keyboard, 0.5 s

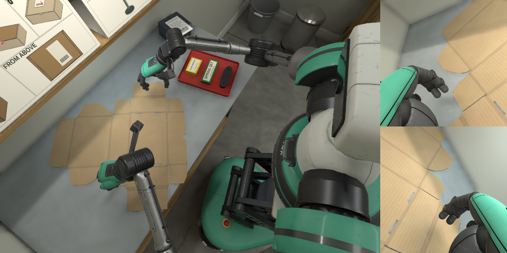R -97 705 509, 13 99 0, -99 13 1, 59, tips 15 10 124, 24 84 125, 6 84 125, -10 40 66, -22 39 60. L -177 696 162, 13 99 0, 99 -13 -2, 59, tips 15 -10 124, 24 -84 125, 6 -84 125, -10 -40 66, -22 -39 60. Base. Camera 814, 4 90 43, 100 -5 0

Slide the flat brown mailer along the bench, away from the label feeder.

R> a59 f37 s1 q4 l2 L> a2 f33 s30 q4 l2
